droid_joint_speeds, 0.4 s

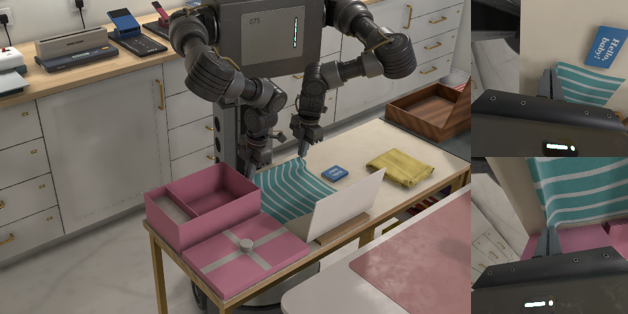R joints 94 12 -124 126 -66 -7 95, 345 -168 69, -10 -14 -99, 96 24 -13, 2. L joints 89 0 -116 127 -64 -11 137, 285 47 68, -13 -4 -99, 96 26 -13, 2. Torso joints 771. Base. Camera 1680 -725 1053, -79 30 -54, 36 93 -1

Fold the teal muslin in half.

[0.09, -0.01, 0.07, -0.40, -0.03, 0.43, -0.36, 0.95, 0.09, 0.27, 0.08, -0.25, 0.06, 0.41, -0.47, 0.95, 0.000, 0.000, 0.000, 0.000]
